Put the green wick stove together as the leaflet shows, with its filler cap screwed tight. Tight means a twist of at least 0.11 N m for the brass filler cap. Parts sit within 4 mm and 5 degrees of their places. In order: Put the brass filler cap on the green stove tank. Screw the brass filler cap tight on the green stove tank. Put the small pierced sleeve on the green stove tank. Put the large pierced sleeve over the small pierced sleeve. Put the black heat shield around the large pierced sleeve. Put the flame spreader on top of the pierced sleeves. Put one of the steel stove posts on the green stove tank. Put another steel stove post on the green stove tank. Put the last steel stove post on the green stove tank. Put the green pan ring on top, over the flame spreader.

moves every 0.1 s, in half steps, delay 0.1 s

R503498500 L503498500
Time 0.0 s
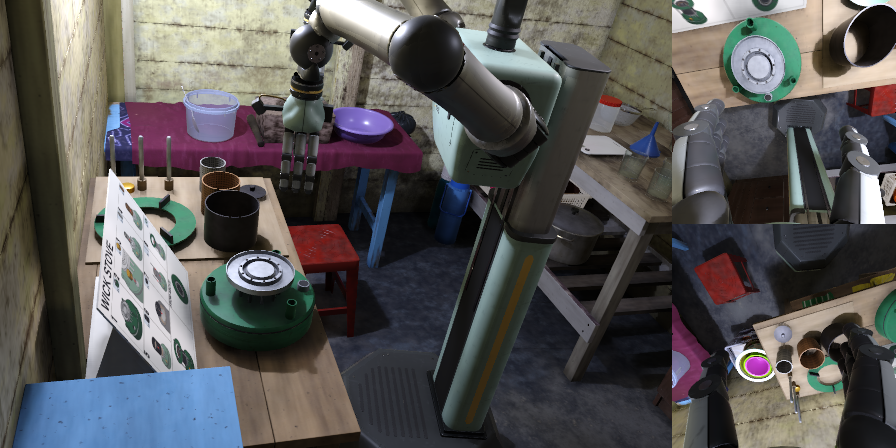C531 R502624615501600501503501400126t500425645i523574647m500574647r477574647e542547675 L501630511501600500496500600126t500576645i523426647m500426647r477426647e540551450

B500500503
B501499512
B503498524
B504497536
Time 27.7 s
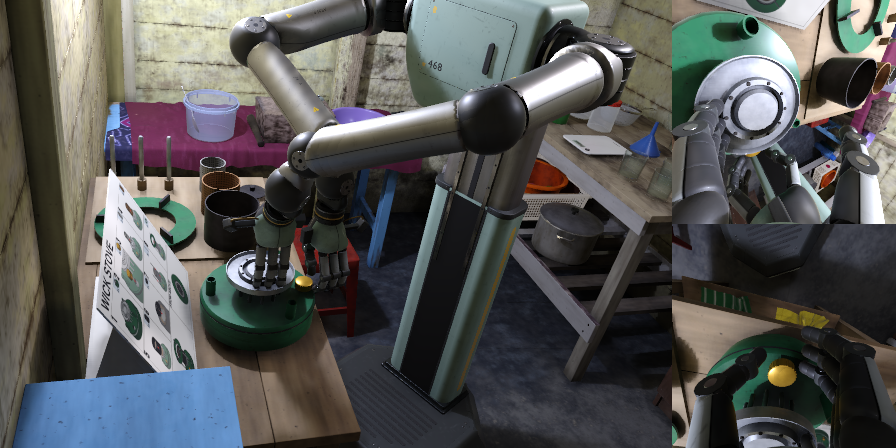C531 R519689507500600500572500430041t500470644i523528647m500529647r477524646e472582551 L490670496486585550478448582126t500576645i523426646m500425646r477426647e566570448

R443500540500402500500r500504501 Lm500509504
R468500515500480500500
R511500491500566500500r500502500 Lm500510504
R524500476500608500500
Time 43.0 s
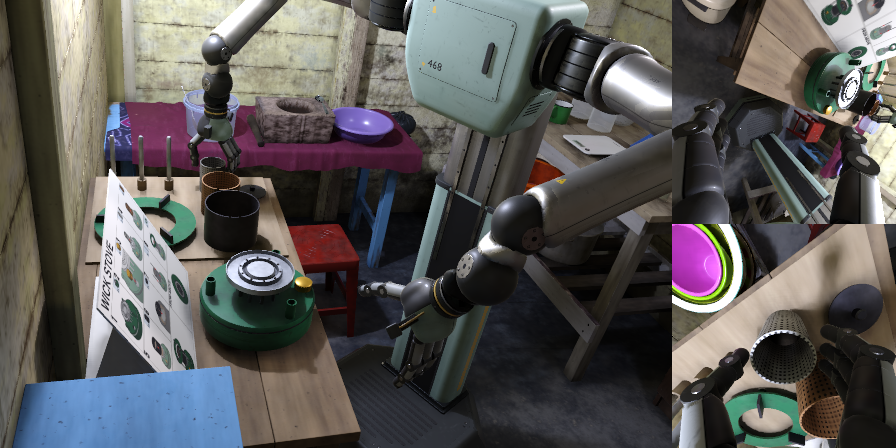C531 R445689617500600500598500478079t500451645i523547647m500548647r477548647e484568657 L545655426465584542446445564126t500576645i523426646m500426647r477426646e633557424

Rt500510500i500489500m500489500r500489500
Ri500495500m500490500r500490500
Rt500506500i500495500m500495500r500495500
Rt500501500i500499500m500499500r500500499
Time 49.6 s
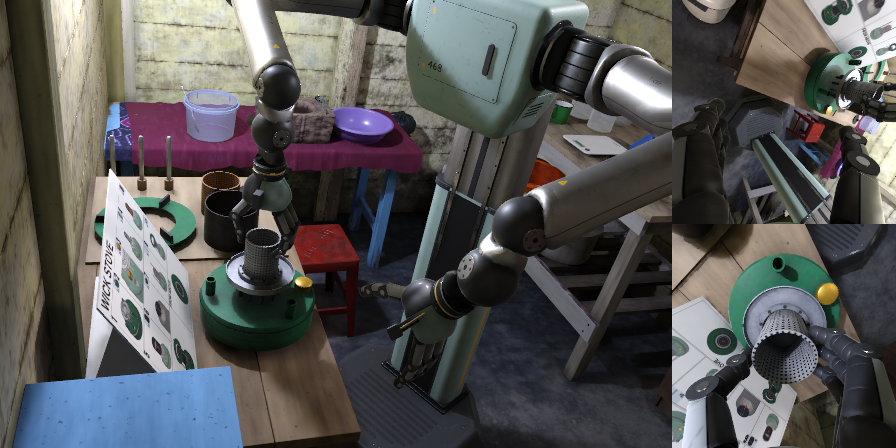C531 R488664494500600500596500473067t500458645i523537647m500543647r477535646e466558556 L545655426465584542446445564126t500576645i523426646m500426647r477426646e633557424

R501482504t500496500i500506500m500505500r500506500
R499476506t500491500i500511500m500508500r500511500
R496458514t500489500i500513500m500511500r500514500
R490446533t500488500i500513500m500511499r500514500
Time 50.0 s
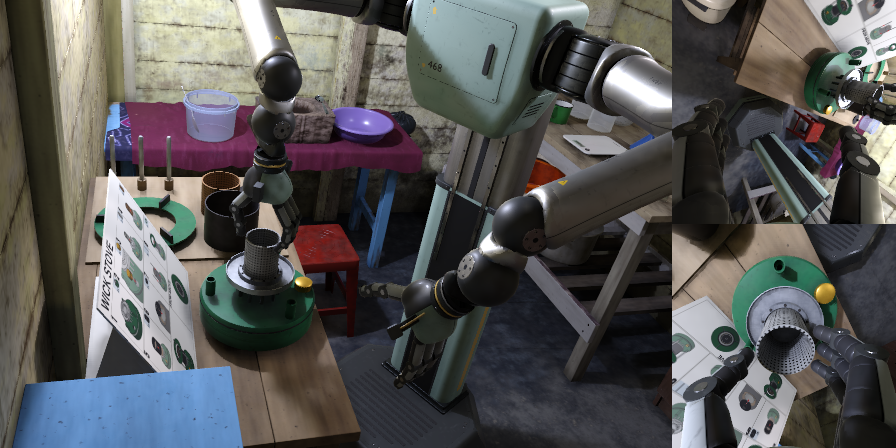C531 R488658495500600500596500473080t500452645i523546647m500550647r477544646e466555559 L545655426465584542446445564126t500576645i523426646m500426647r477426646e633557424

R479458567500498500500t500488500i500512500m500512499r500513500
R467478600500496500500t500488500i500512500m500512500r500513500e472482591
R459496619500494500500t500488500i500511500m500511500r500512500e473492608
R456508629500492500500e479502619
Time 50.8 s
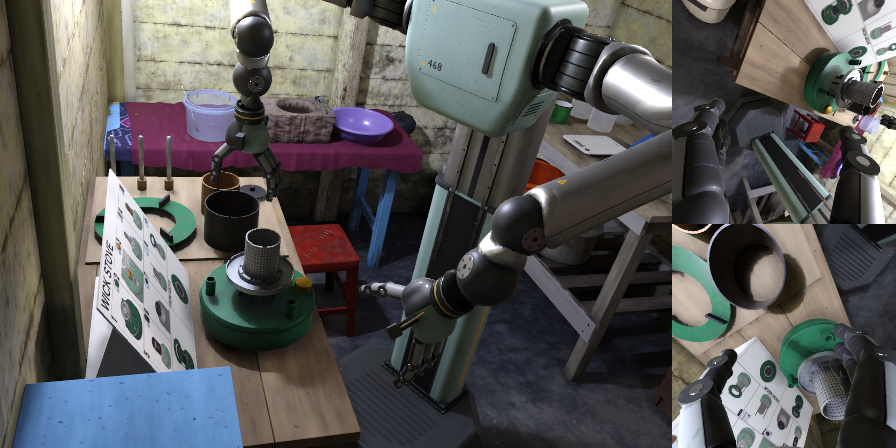C531 R471657541500600500598500481113t500434645i523563647m500565647r477564647e459553607 L545655426465584542446445564126t500576645i523426646m500426647r477426646e633557424

R458532627501492502500e528526626
R458534622501492502500e535528612
R462534617501494502500e543536609
R466534606501494502500e543536593
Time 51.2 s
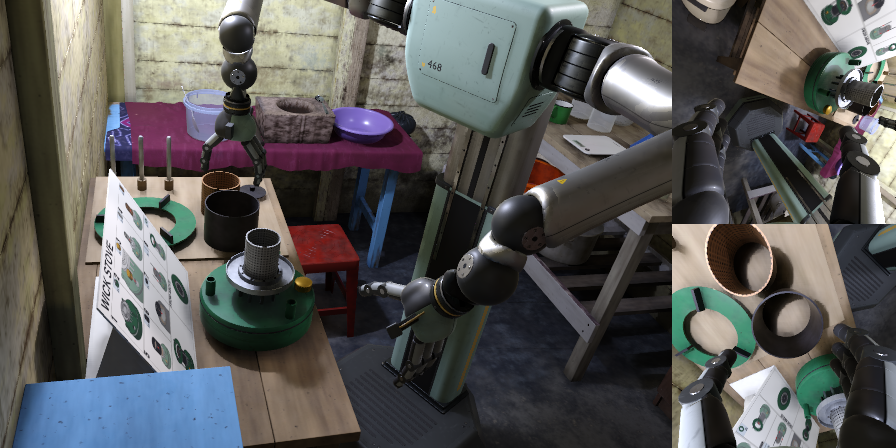C531 R462664568500600500599500486112t500434645i523563647m500564647r477564647e467560634 L545655426465584542446445564126t500576645i523426646m500426647r477426646e633557424

R471534592
R475530578500496500500
R480528565
R484524551
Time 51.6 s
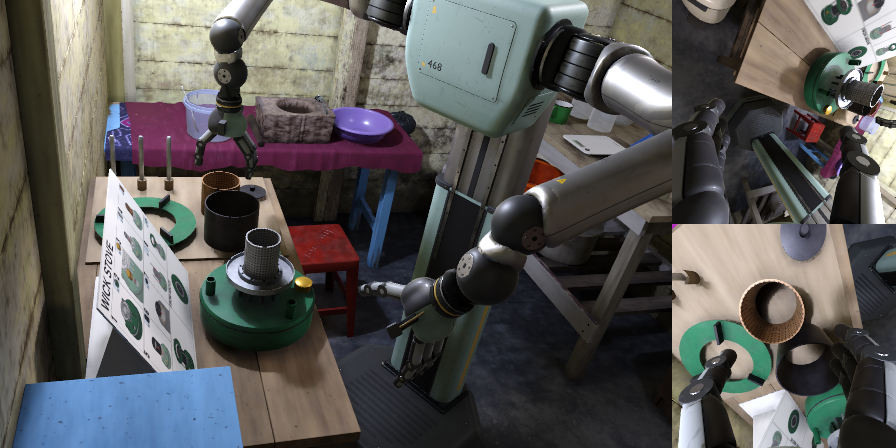C531 R456672585500600499599500489112t500434645i523563647m500564647r477564647e475565648 L545655426465584542446445564126t500576645i523426646m500426647r477426646e633557424

R490520533501500502500
R495516519
R499508508
hold
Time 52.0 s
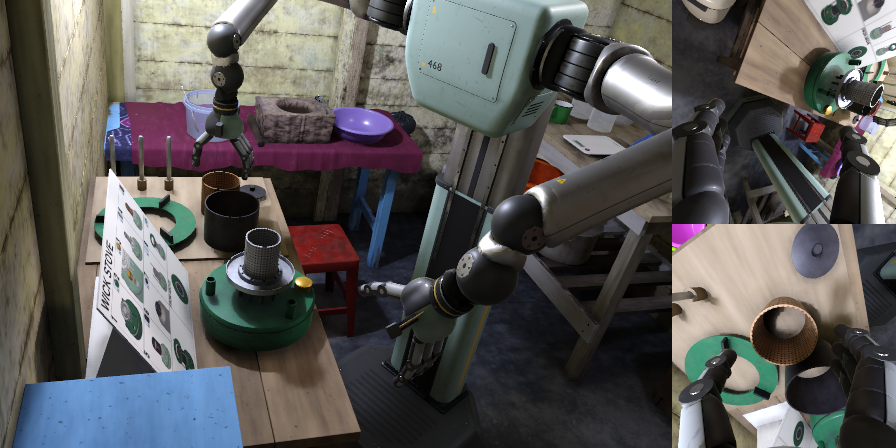C531 R454675590500600500599500489112t500434645i523563647m500564647r477564647e477566650 L545655426465584542446445564126t500576645i523426646m500426647r477426646e633557424

hold
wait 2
R502498499
R503498498
hold
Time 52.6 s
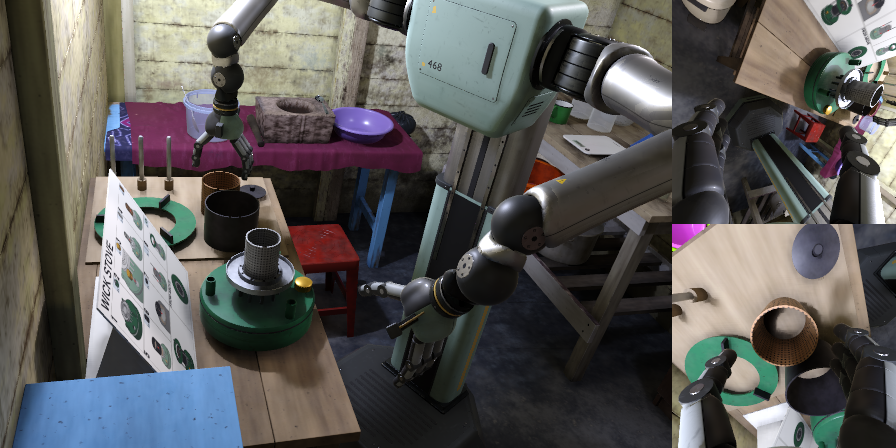C531 R454675590500600500599500489112t500434645i523563647m500564647r477564647e477566650 L545655426465584542446445564126t500576645i523426646m500426647r477426646e633557424

R504498499
hold
hold
R502516503500498500500
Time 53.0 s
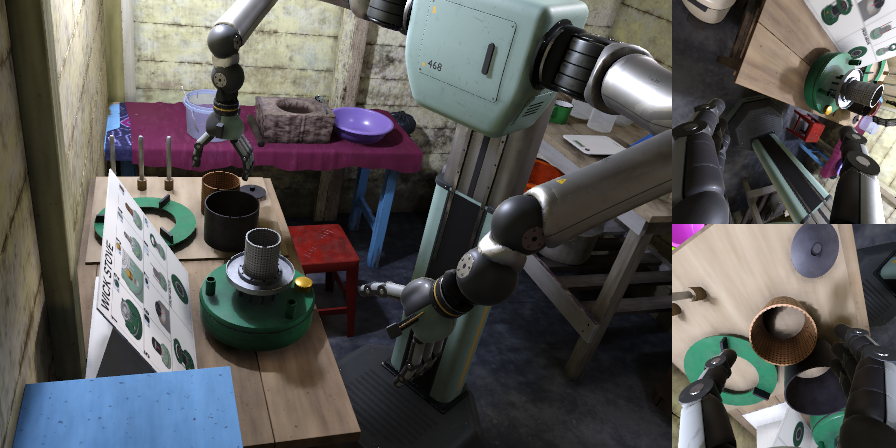C531 R455675590500600500599500489112t500434645i523563647m500564647r477564647e477566650 L545655426465584542446445564126t500576645i523426646m500426647r477426646e633557424

R501534504
R500544503
R501546502
R503538500
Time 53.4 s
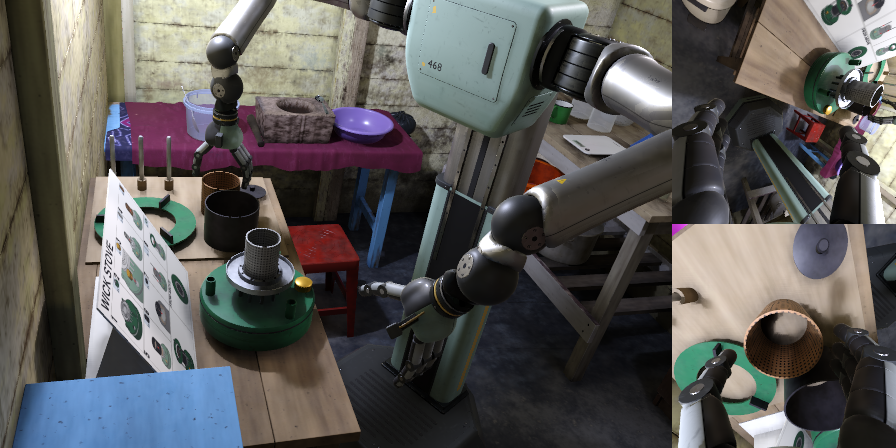C531 R455684590500600500600500490112t500434645i523563647m500564647r477564647e474567646 L545655426465584542446445564126t500576645i523426646m500426647r477426646e633557424

R503524500e496512488
R501510502
R502502503
hold
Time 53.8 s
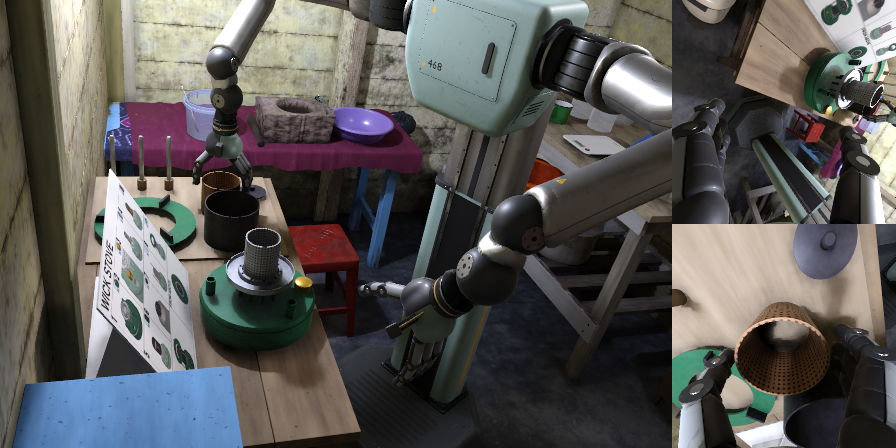C531 R455688590500600500600500490112t500434645i523563647m500564647r477564647e473569645 L545655426465584542446445564126t500576645i523426646m500426647r477426646e633557424

hold
Rt500502500i500499500m500499500r500498500
Rt500505500i500496500m500495500r500495500
Rt500509500i500492500m500492500r500491500
Rt500511500i500490500m500489500r500489500
Ri500490500m500490500r500495500
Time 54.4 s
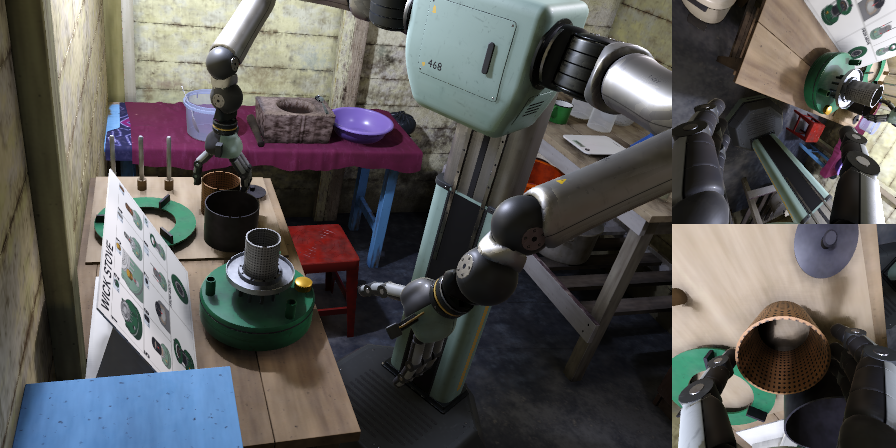C531 R455688590500600500600500490098t500441645i523557647m500557647r477556647e473569645 L545655426465584542446445564126t500576645i523426646m500426647r477426646e633557424

Rt500507500i500496500m500495500r500495500
Rt500495500i500501500m500499500r500499500
Rt500501501i500499500m500496500r500496500
Rt500508501i500495500m500492500r500494500
Rt500516501i500492500m500490500r500491500
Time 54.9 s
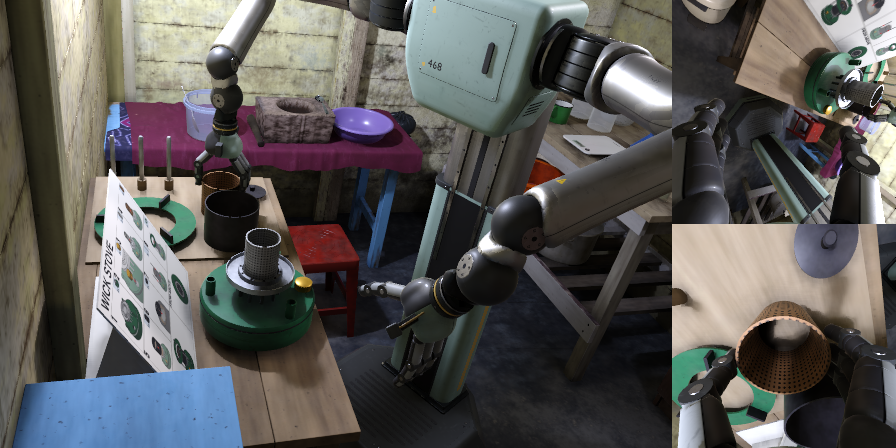C531 R455688590500600500600500490096t500441646i523553647m500554646r477551647e473569645 L545655426465584542446445564126t500576645i523426646m500426647r477426646e633557424

R501496502m500491501
R500482500t500518500i500490500m500485500r500489500
R496464498
R484446492r500489500
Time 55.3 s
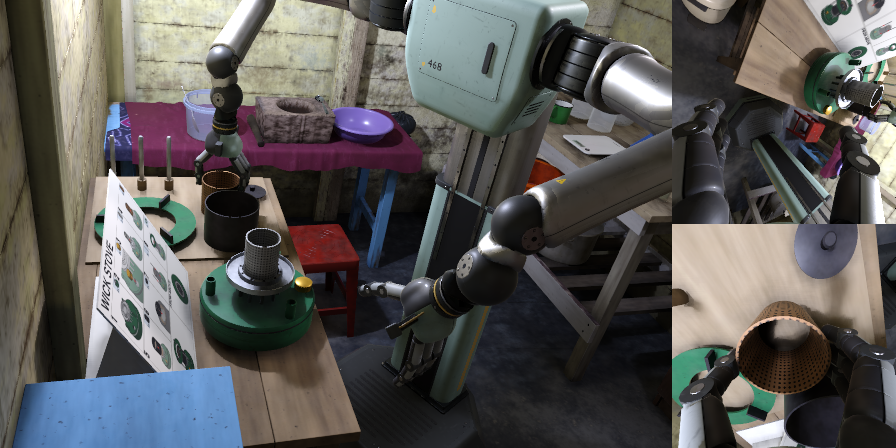C531 R454685590500600500600500490092t500444646i523549647m500554646r477549646e474568646 L545655426465584542446445564126t500576645i523426646m500426647r477426646e633557424

R469434484t500518500
R455422475500502500500
R446410464
R442402452500504500500t500517500i500492500r500490500
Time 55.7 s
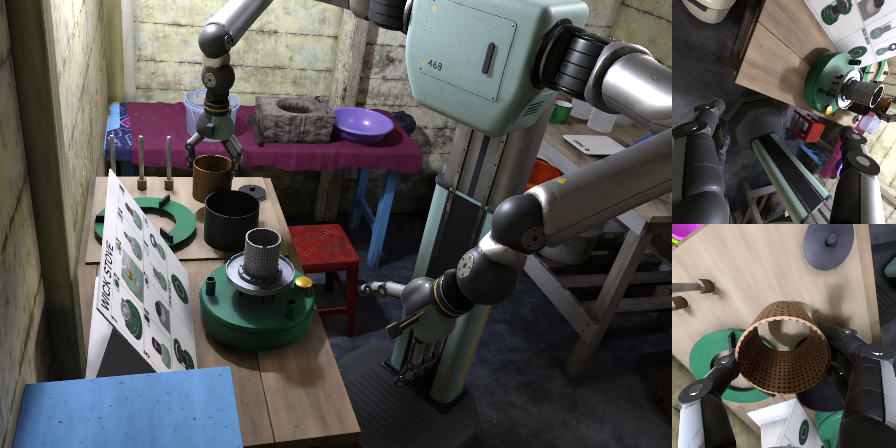C531 R446671586500600500599500490092t500444645i523549647m500553646r477549647e473565645 L545655426465584542446445564126t500576645i523426646m500426647r477426646e633557424

R441400442t500516500i500493500m500487500r500491500
R446402431500504500500t500515501e458464431 Le496498501
R451408419t500514501r500492500e458446418
R455412408501504502500i500494500m500488501e459434400
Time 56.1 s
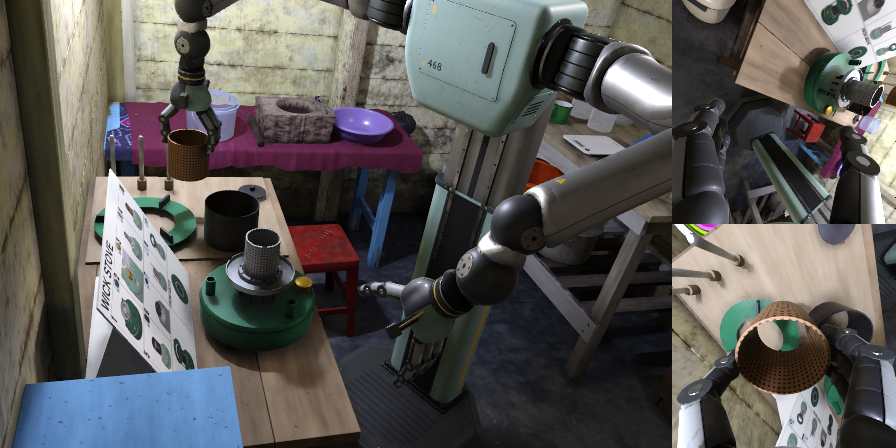C531 R433650572500600499599500487092t500443645i523549647m500553646r477549647e466557632 L545655426465584542446445564126t500576645i523426646m500426647r477426646e633557424

R463420402t500513501r500493500e467424391
R471426393500504500500i500495500m500489501e477424383
R481434388500506500500t500512501e484442380
R493446381t500513501e492456377
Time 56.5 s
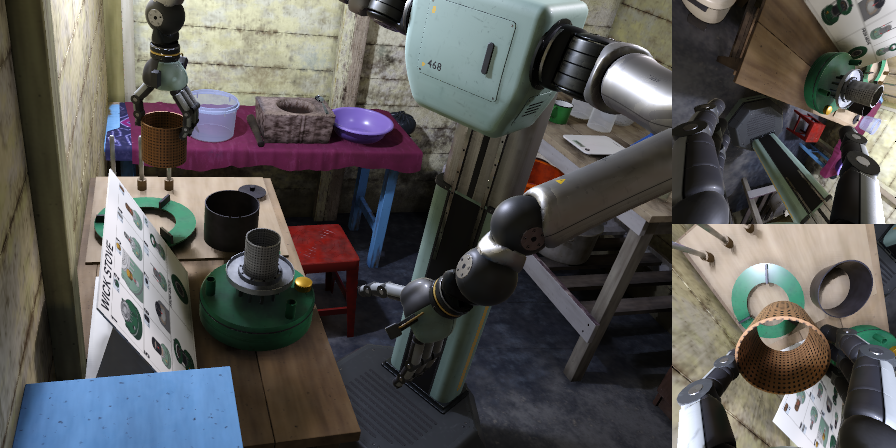C531 R425633549500600500599500484093t500443645i523549647m500553646r477549647e461543608 L545655426465584542446445564126t500576645i523426646m500426647r477426646e633557424

R502456376498504501500e501460372
R515464374500504503500e508470374
R532474376498504501500e513484380
R551488378500504500500e522486386
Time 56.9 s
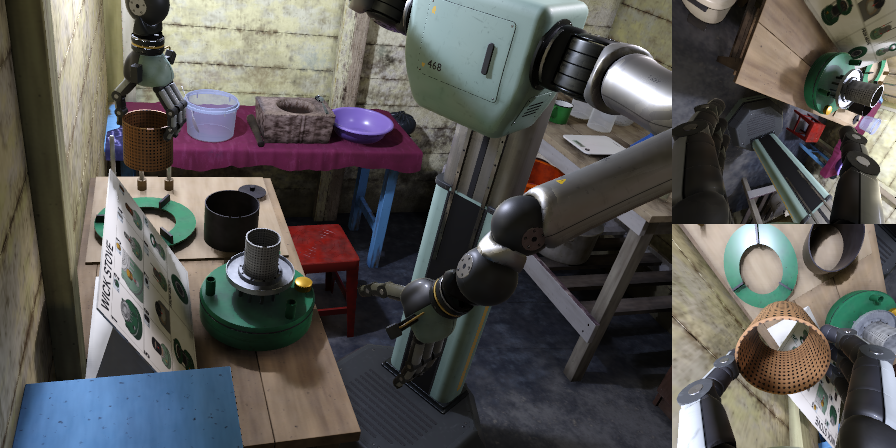C531 R427624522499600500598501480093t500443645i523549647m500553646r477549647e462536583 L545655426465584542446445564126t500576645i523426646m500426647r477426646e633557424

R565498385500504500500e527492395
R582506400498504501500e524498417
R598514418498504501500
R611522441499504498500
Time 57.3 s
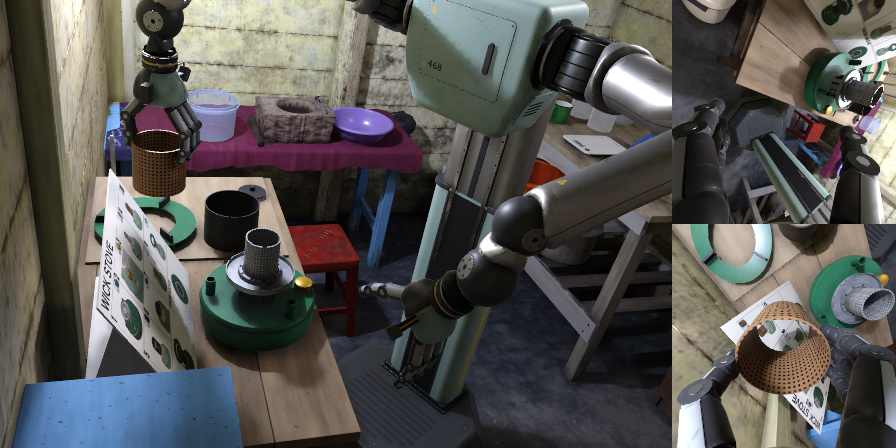C531 R442625498499600501597501477093t500443645i523549647m500553646r477549647e468534565 L545655426465584542446445564126t500576645i523426646m500426647r477426646e633557424

R620528459499504498500
R615530481
R609528496499502498500
R597524507499502498500
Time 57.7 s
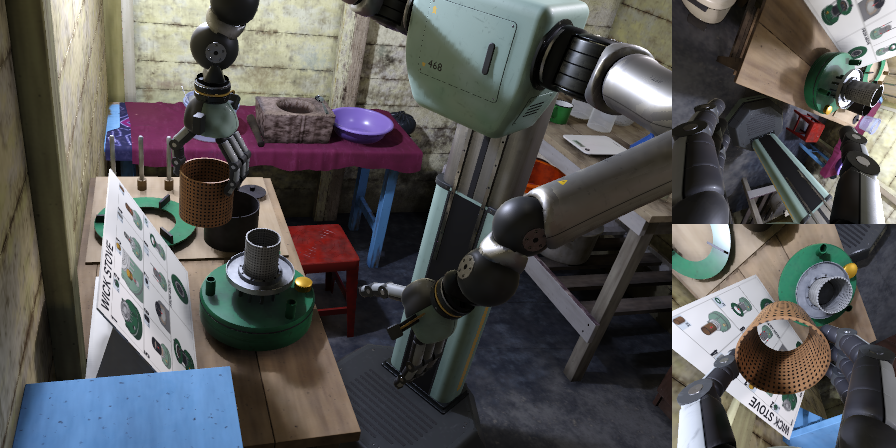C531 R467631490499600500597501475093t500443645i523549647m500553646r477549647e468538561 L545655426465584542446445564126t500576645i523426646m500426647r477426646e633557424

R582520517e501506494
R566516519
R554512516500502500500
R538508513
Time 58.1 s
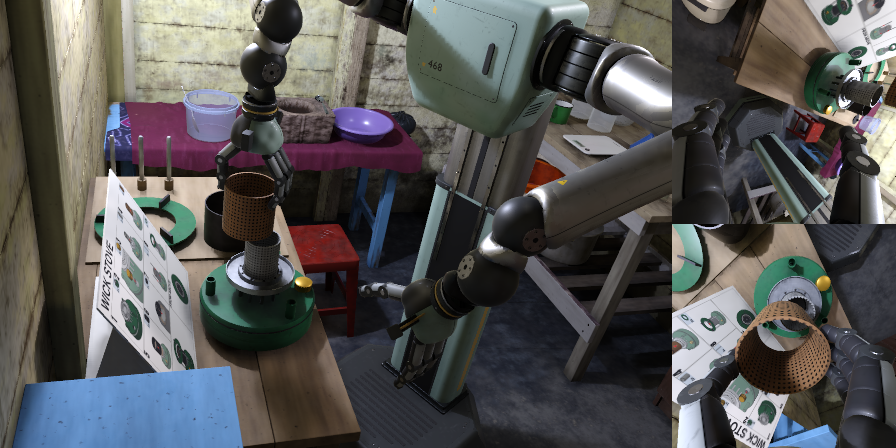C531 R484636493499600500596501474093t500443645i523549647m500553646r477549647e468539560 L545655426465584542446445564126t500576645i523426646m500426647r477426646e633557424

R526504510499500498500
R513502507
hold
hold
